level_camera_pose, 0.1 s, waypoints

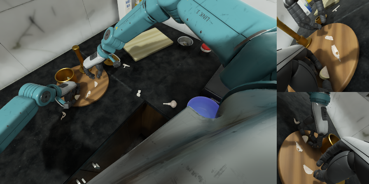R -208 513 423, -9 100 -1, -99 -9 -15, 9, tips 15 35 124, 21 59 125, 4 59 125. L -302 573 335, 0 100 0, -16 0 -99, 19, tips 17 -23 106, 17 -71 107, 6 -44 74. Base. Head -37 57. Camera 583, 0 84 54, 100 0 0
R448628356491600499401491485009t500500500i500500500m500500500 L424643334500600500484500401019t500500500i500500500m500500500 B500500500 E500500

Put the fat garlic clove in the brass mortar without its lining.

R448628356491600499402491485010m499501500 L425643334500600502508502400020 E499500
